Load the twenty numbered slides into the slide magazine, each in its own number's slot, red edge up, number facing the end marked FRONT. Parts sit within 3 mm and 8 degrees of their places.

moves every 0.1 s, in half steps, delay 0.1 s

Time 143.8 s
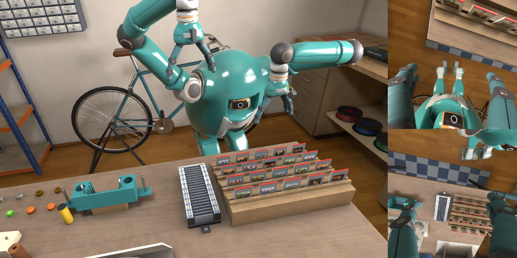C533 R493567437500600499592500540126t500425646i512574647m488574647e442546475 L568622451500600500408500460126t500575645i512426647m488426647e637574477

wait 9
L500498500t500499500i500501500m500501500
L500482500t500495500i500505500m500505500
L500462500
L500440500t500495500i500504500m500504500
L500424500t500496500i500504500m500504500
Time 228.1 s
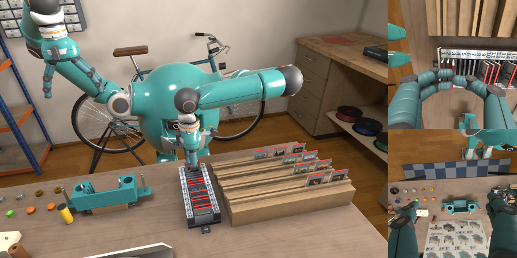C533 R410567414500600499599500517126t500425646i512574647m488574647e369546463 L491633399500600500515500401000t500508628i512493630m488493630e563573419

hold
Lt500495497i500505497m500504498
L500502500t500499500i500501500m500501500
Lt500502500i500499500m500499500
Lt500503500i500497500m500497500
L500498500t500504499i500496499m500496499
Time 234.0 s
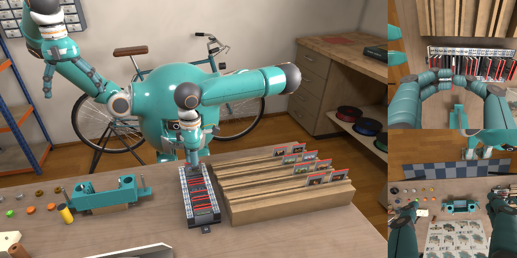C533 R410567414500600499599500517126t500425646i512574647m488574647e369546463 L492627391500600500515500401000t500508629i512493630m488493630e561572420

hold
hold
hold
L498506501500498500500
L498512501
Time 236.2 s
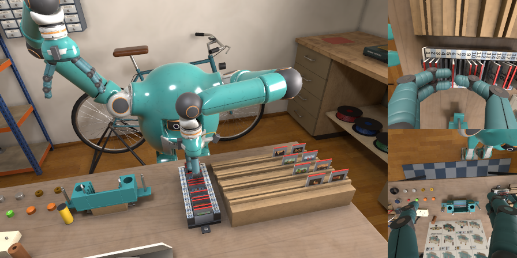C533 R410567414500600499599500517126t500425646i512574647m488574647e369546463 L492633391500600500516500401007t500513629i512489630m488489630e562575418

L539448490m500498500
L568444481
L590450476m500499501
L600462475e558492537
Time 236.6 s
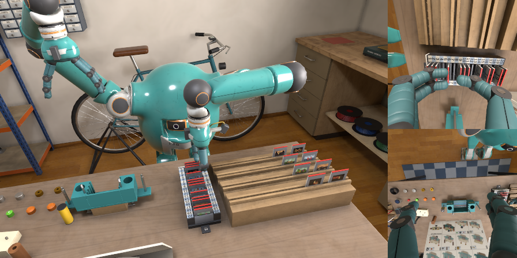C533 R410567414500600499599500517126t500425646i512574647m488574647e369546463 L501623389500600500516500401013t500516629i512485630m488486630e567571422

L604474474
L606480473
L607484471
L609488470
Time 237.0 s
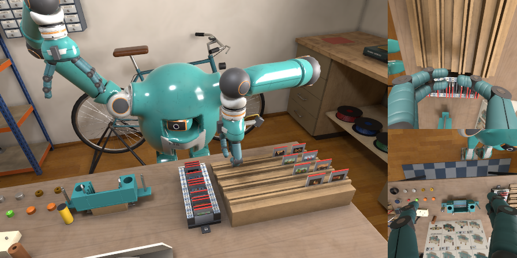C533 R410567414500600499599500517126t500425646i512574647m488574647e369547463 L523616384500600500516500401014t500516629i512485631m488485631e580571430

L609492470
L607498471
L607500471e528508523
L607502471e524508522
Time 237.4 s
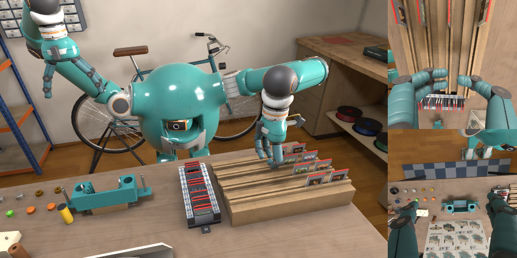C533 R410567414500600499599500517126t500425646i512574647m488574647e369547463 L547614377500600500516500401014t500516629i512485631m488485631e589574436

L604506471e520508520
L597514475
L568516481
L539516490
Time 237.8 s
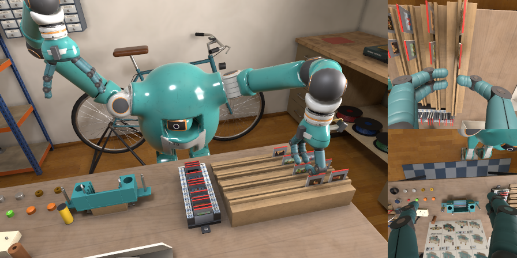C533 R410567414500600499599500517126t500425646i512574647m488574647e369546463 L570616372500600501516501401014t500516629i512485631m488485631e593576440

L517512496497500500500
L504510499
hold
hold
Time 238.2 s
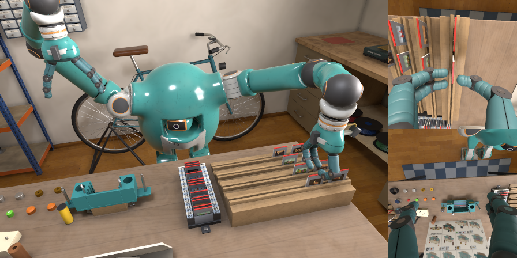C533 R410567414500600499599500517126t500425646i512574647m488574647e369546463 L576619371500600500516500401014t500516629i512485631m488485631e595578441

hold
L500516500t500495501i500505500m500505500
L500528500
L502524499i500505500m500505500
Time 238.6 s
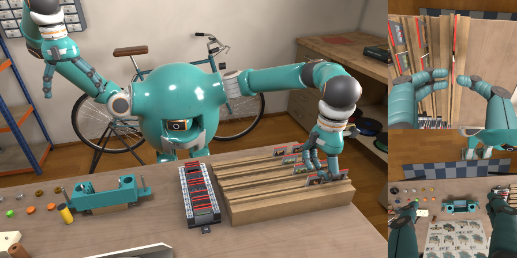C533 R410567414500600499599500517126t500425646i512574647m488574647e369546463 L575620371500600500516500401012t500515629i512486631m488486631e595578441

L500512500t500496500i500505500m500505500
Lt500496500i500505500m500505500
Lt500496500i500505500m500505500
Lt500499498i500501499m500502499
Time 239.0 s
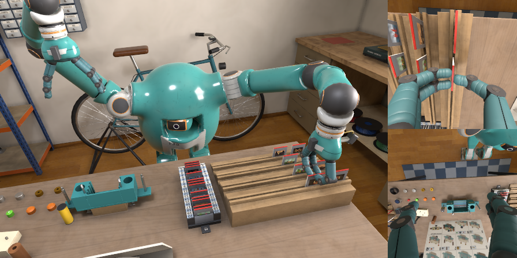C533 R410567414500600499599500517126t500425646i512574647m488574647e369546463 L575623371500600500516500401001t500510630i512492631m488492631e596580441

L500498500t500495495i500504497m500505496
L499486498t500490492i500508494m500508494
L499468498t500489492m500508494
L493452501t500489493i500509495m500509495
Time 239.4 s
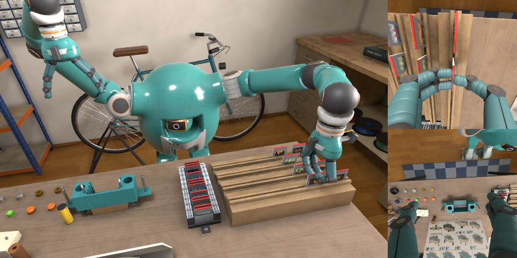C533 R410567414500600499599500517126t500425646i512574647m488574647e369546463 L575622370500600500516500401000t500509629i512493630m488494630e595579441

L480440504
L451434510
L425436517502500499500
L406450520e467466486
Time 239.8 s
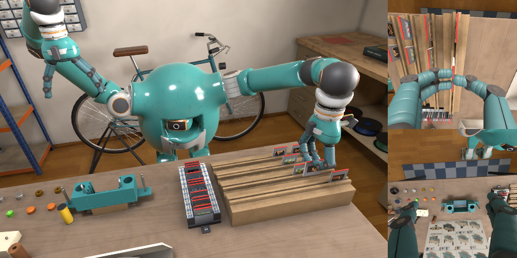C533 R410567414500600499599500517126t500425646i512574647m488574647e369546463 L570610371500600499516500401000t500508629i512493630m488494630e592575439

L398464519e465458493
L395476522e464464489
L393484523e462474483
L392494521
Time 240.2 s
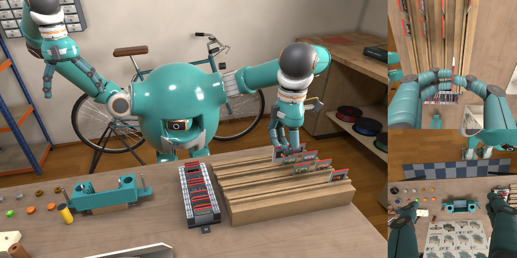C533 R410567414500600499599500517126t500425646i512574647m488574647e369546463 L548601376501600500516500401000t500508629i512493630m488494630e584567437

L392500521
L392506521
L392514521
L395526522
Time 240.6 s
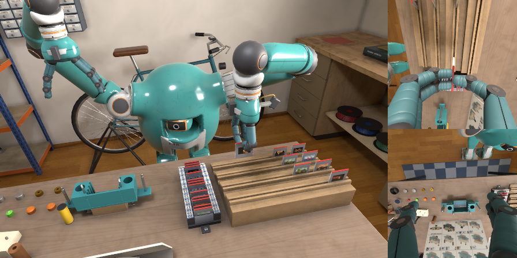C533 R410567414500600499599500517126t500425646i512574647m488574647e369547463 L525601380500600500516500401000t500508629i512493630m488494630e575563431

L398536522
L405548518e451502474
L416562516e454508474
L442572513
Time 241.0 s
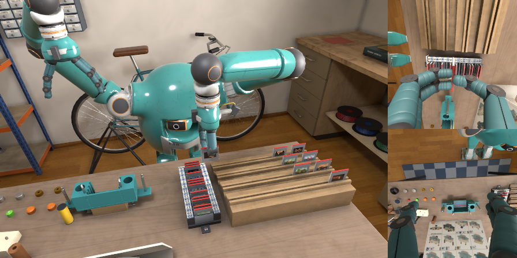C533 R410567414500600499599500517126t500425646i512574647m488574647e369546463 L502608384500600500516499401000t500508629i512493630m488494630e563563425

L467576507501500502500
L487560503
L497542500
L500522500
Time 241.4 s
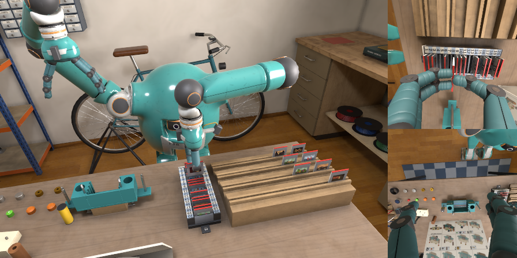C533 R410567413500600499599500517126t500425646i512574647m488574647e369547463 L493623386500600500516500401000t500508629i512493630m488494630e559568421

L500510500
L500504500
hold
hold
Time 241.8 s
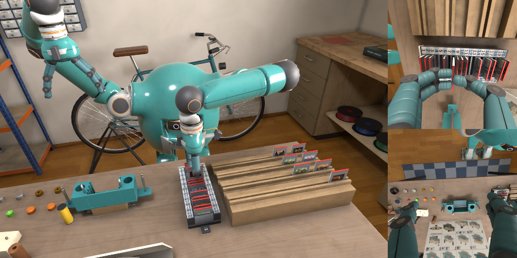C533 R410567414500600499599500517126t500425646i512574647m488574647e369547463 L493627386500600500516500401000t500508629i512493630m488494630e560570420

L502500499
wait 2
L498506501
L498512501
L500514503
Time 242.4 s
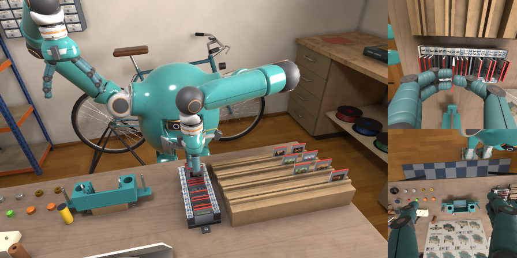C533 R410567414500600499599500517126t500425646i512574647m488574647e369547463 L493627386500600500516500401000t500508629i512493630m488494630e560570420

L500512500
L500516500
L500518500
L502516499
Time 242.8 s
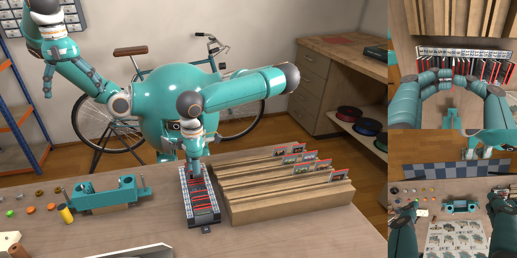C533 R410567414500600499599500517126t500425646i512574647m488574647e369547463 L493631386500600500516500401000t500508629i512493630m488494630e560571419

L502514499
hold
hold
Lt500490494
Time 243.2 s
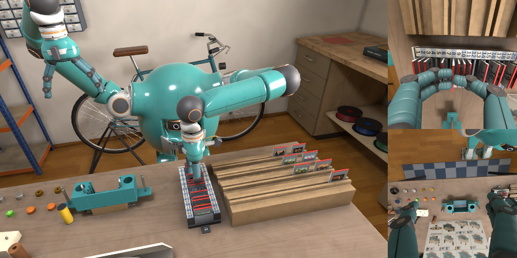C533 R410567414500600499599500517126t500425646i512574647m488574647e369547463 L493633386500600500516500401000t500508629i512493630m488494630e561573419

hold
hold
hold
L503502500
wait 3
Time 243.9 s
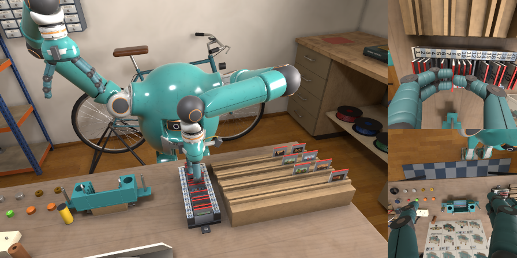C533 R410567414500600499599500517126t500425646i512574647m488574647e369547463 L493633386500600500516500401000t500508629i512493630m488494630e561573419

Lt500495497i500505497m500505497
L502502499t500500499i500501500m500501500
Lt500502500i500499500m500499500
Lt500503500i500497500m500497500
L500498500t500503500i500496500m500496500
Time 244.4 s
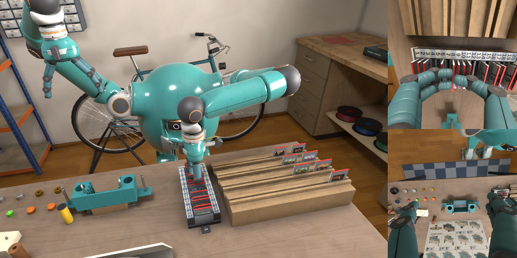C533 R410567414500600499599500517126t500425646i512574647m488574647e369547463 L494634386500600500516500401000t500510629i512493631m488493630e561573419

L500492500t500505500i500493500m500493500
L503478500
L511464501
L538454502
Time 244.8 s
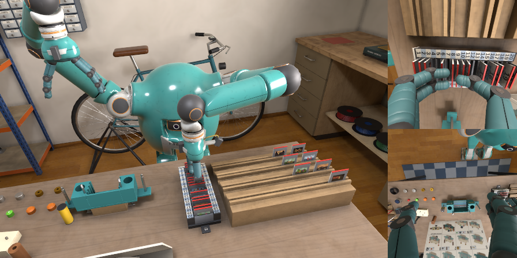C533 R410567414500600499599500517126t500425646i512574647m488574647e369547463 L494632386500600500516500401011t500515629i512487630m488487630e561572419

L568452500
L589460500e564484540
L599470499
L604478498
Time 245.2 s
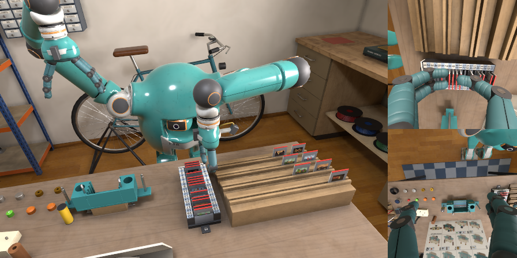C533 R410567414500600499599500517126t500425646i512574647m488574647e369547463 L507622386500600500516500401014t500516629i512485630m488485630e571569426

L605484500
L605490500
L605494500
L605496500
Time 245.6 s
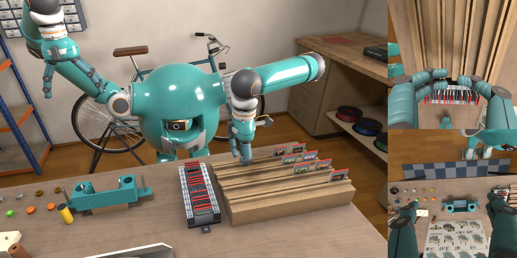C533 R410567414500600499599500517126t500425646i512574647m488574647e369547463 L530618386499600500516500401014t500516629i512485630m488485630e586570436

L605498500e549510551
L607502498e542508549
L604506498499500498500
L597514499
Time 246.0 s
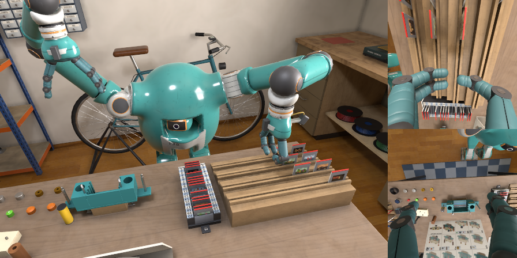C533 R410567414500600499599500517126t500425646i512574647m488574647e369547463 L553618386499600500516500401014t500516629i512485630m488485630e596573446

L585516498
L560518499
L530518501
L510514499
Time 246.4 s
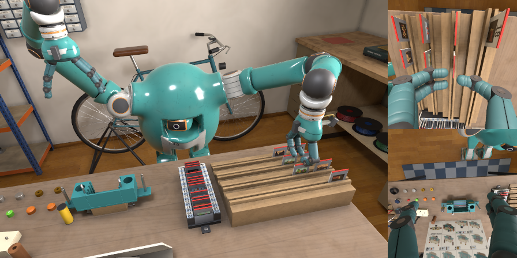C533 R410567414500600499599500517126t500425646i512574647m488574647e369547463 L571621387500600500516500401014t500516629i512485630m488485630e602577453

L502508499
L499504498
hold
L500502500
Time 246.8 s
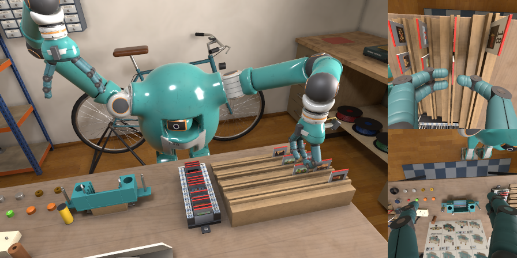C533 R410567414500600499599500517126t500425646i512574647m488574647e369547463 L573623386500600500516500401014t500516629i512485630m488485630e603577454

hold
hold
hold
L498514501t500494500i500505500m500505500
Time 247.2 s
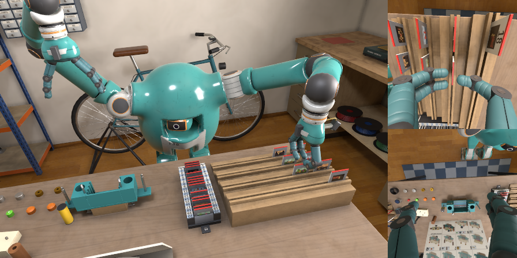C533 R410567414500600499599500517126t500425646i512574647m488574647e369547463 L573624386500600500516500401014t500516629i512485630m488485630e603577454

L498524501
L500522500i500505500
Lt500497500i500505500m500505500
L500504500t500497500i500505500m500505500
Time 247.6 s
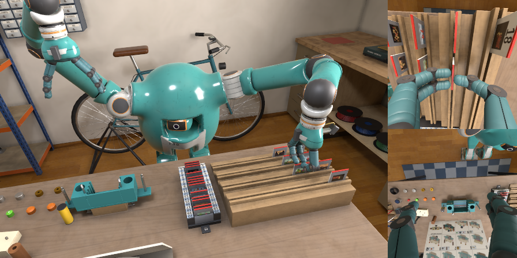C533 R410567414500600499599500517126t500425646i512574647m488574647e369547463 L573627386500600500516500401003t500511629i512490631m488490630e603579454

Lt500497500i500505500m500505500
Lt500499499i500501499m500501499
L502498499t500495496i500504497m500504497
L502488499t500490493i500507495m500507495
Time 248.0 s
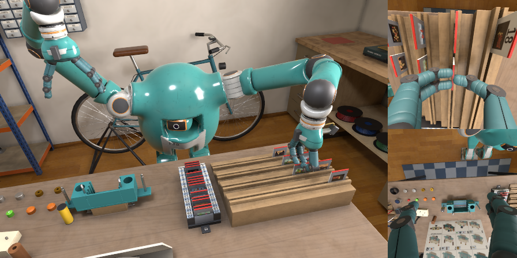C533 R410567414500600499599500517126t500425646i512574647m488574647e369547463 L573627387500600500516500401000t500510630i512493631m488493631e603579454

L496474498t500490493i500508495m500508495
L479470497t500490493i500509495m500509495
L459472493
L432480485e470478465
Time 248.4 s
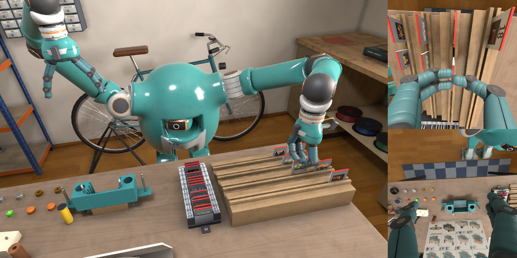C533 R410567414500600499599500517126t500425646i512574647m488574647e369547463 L570623386500600500516500401000t500508628i512493630m488493630e602577453

L411486479
L400490478
L397494478
L397496478
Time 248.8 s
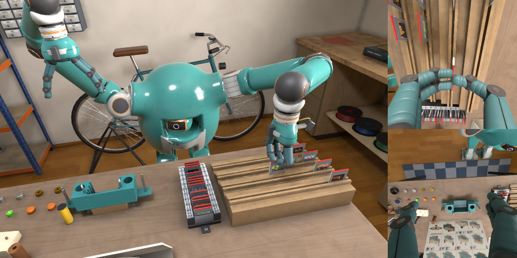C533 R410567414500600499599500517126t500425646i512574647m488574647e369546463 L550620381500600500516500401000t500508628i512493630m488493630e594574443

L397498478
L398500477e434490448
L398500477e428484453
L397500478
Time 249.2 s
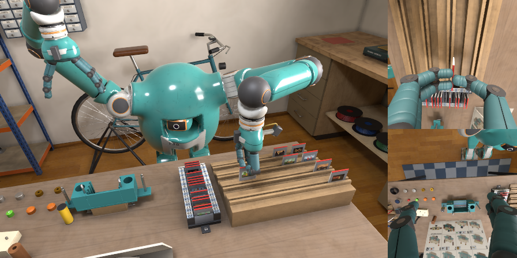C533 R410567414500600499599500517126t500425646i512574647m488574647e369546463 L528619376501600500516500401000t500508628i512493630m488493630e581572431

L398502479
L400506478
L405508479
L426516484
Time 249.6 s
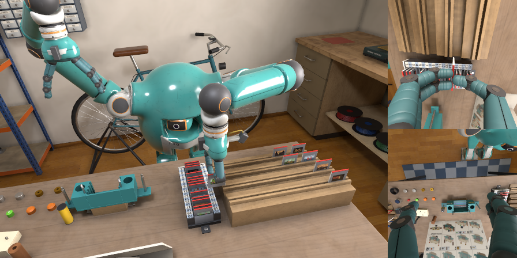C533 R410567414500600499599500517126t500425646i512574647m488574647e369546463 L506620371500600500516500401000t500508628i512493630m488493630e563570421

L451524489
L479528494
L496526498
L500516500
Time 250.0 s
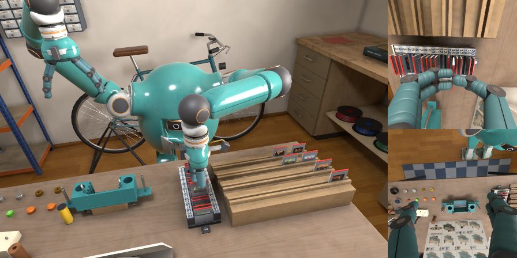C533 R410567414500600499599500517126t500425646i512574647m488574647e369546463 L497625369500600500516500401000t500508628i512493630m488493630e554572417

L500510500
hold
hold
hold
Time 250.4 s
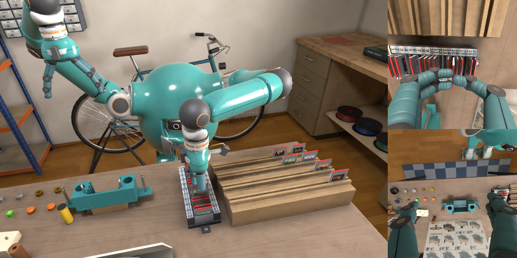C533 R410567414500600499599500517126t500425646i512574647m488574647e369546463 L496627369500600500516499401000t500508628i512493630m488493630e554574416

L500508500
L498514501
L498516501
L498514501
L500516500
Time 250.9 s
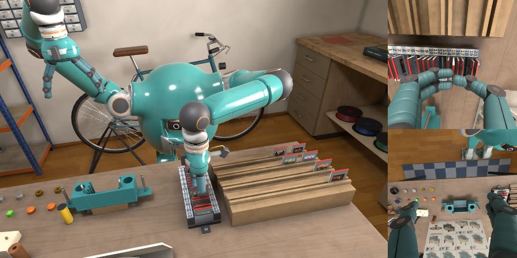C533 R410567414500600499599500517126t500425646i512574647m488574647e369546463 L496629369500600500516499401000t500508628i512493630m488493630e555575416

L502518499
L502518499
L502514499
hold
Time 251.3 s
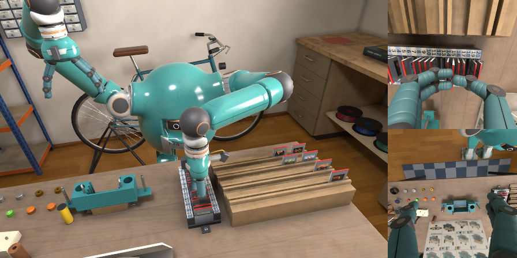C533 R410567414500600499599500517126t500425646i512574647m488574647e369546463 L496633369500600500516500401000t500508628i512493630m488493630e555576416

hold
hold
L500502500t500495497i500505498m500505498
Lt500500499i500501500m500501500
L500502500t500502500i500499500m500499500
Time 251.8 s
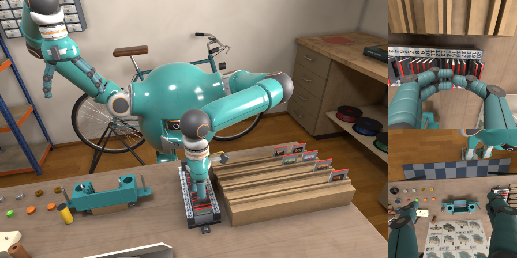C533 R410567414500600499599500517126t500425646i512574647m488574647e369546463 L496634369500600500516500401000t500509629i512493630m488493630e555577415

Lt500503500i500497500m500497500
L500500500t500503500i500496500m500496500
L500494500t500505500i500493500m500493500
L504478502t500505501i500492501
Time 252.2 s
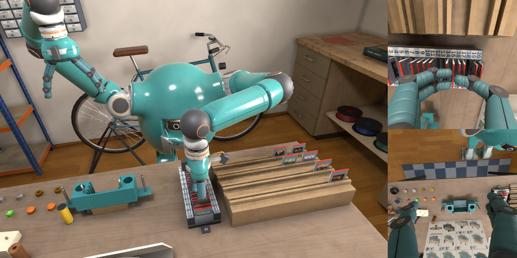C533 R410567414500600499599500517126t500425646i512574647m488574647e369546463 L496634369500600500516500401005t500512629i512491630m488490630e555577415

L511462504t500503501i500495501
L536450517i500498500
L563446530m500499501
L585454538e576474543
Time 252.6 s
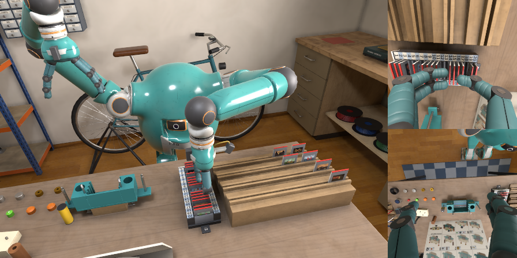C533 R410567413500600499599500517126t500425646i512574647m488574647e369546463 L502625372500600499516499401014t500516630i512485631m488485630e558573418

L593468541e583480550
L597478543
L599484544
L600490543
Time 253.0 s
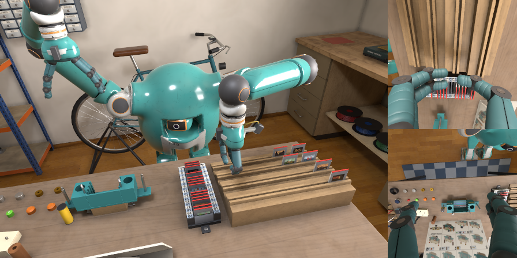C533 R410567414500600499599500517126t500425646i512574647m488574647e369547463 L522618381500600499516499401014t500516630i512485630m488485631e576569428

L600496543
L599500544
L599504544
L599510544e558512577
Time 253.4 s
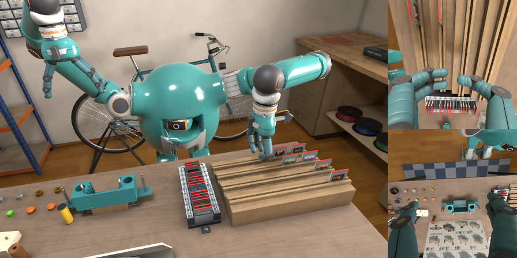C533 R410567414500600499599500517126t500425646i512574647m488574647e369547463 L544618391500600499516499401014t500516630i512485630m488485631e593572443

L597516543
L592524540
L580534534
L551534522
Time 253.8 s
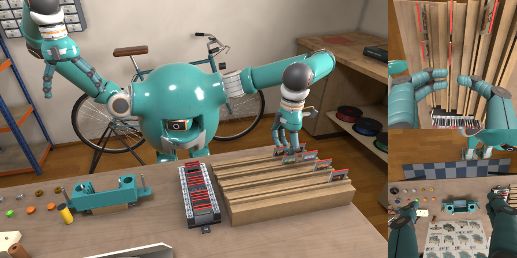C533 R410567414500600499599500517126t500425646i512574647m488574647e369547463 L565622400500600500516500401014t500516630i512485630m488485631e605576460

L525528510
L508518503
L500510500
L500506500
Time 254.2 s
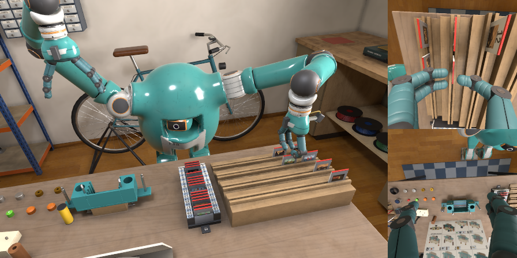C533 R410567414500600499599500517126t500425646i512574647m488574647e369547463 L570627402500600500516500401014t500516630i512485630m488485631e608579466

hold
hold
hold
L499514498t500495500i500505501m500505500
L500526497
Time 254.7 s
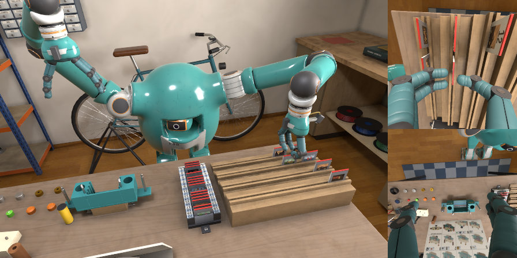C533 R410567414500600499599500517126t500425646i512574647m488574647e369547463 L570628402500600500516500401014t500516630i512485630m488485631e608579466

L502522499t500495500i500505500m500505500
L500510500t500496500i500506500m500505500
Lt500497500i500506500m500505500
L500500500t500496500i500505500m500505500
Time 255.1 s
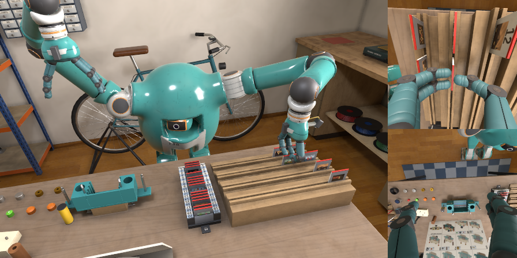C533 R410567414500600499599500517126t500425646i512574647m488574647e369547463 L570632402500600500516500401003t500511630i512491631m488491631e609580466

Lt500499498i500502498m500502498
L500498500t500494495i500504496m500504496
L500486500t500490492i500508494m500508494
L497472500
